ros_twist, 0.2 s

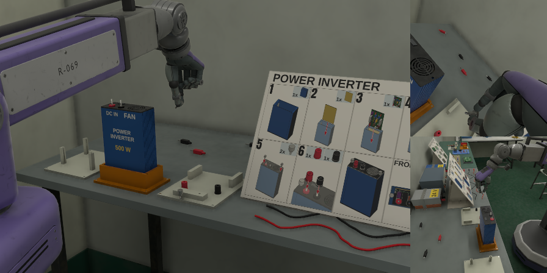R 707 -157 229, 0 2 -100, 99 -10 -1, 0, tips 15 39 122, 16 63 122, 6 34 80, -8 30 71, -18 31 64. Base. Camera -546 -453 535, 94 18 -29, 18 -98 -2

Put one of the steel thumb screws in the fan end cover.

twist: {linear: {x: 0.036, y: 0.087, z: 0.050}, angular: {x: -0.69, y: 0.14, z: -0.05}}
gripper: {position: 0.000}
thumb: {thumb_x: 0.000, thumb_y: 0.000, thumb_z: 0.000}
index: {index_x: 0.000, index_y: 0.000, index_z: 0.000}
middle: {middle_x: 0.000, middle_y: 0.000, middle_z: 0.000}
ring: {ring_x: 0.000, ring_y: 0.000, ring_z: 0.000}
little: {little_x: 0.000, little_y: 0.000, little_z: 0.000}
cmd_vel: {linear: {x: 0.000, y: 0.000}, angular: {z: 0.00}}
